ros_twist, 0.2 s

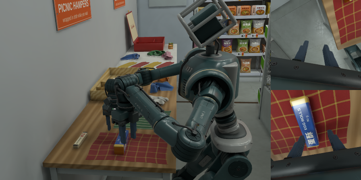R 452 95 87, -1 1 -100, 100 0 -1, 62. L 350 351 180, 0 0 -100, -61 -80 0, 40. Base. Camera 170 1281 706, 15 -93 -34, -99 -14 -4

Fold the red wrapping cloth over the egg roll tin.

right_twist: {linear: {x: 0.065, y: -0.047, z: 0.002}, angular: {x: 0.00, y: 0.00, z: 0.00}}
right_gripper: {position: 0.062}
left_twist: {linear: {x: 0.106, y: -0.064, z: -0.061}, angular: {x: 0.01, y: 0.02, z: -0.66}}
left_gripper: {position: 0.040}
cmd_vel: {linear: {x: 0.000, y: 0.000}, angular: {z: 0.00}}
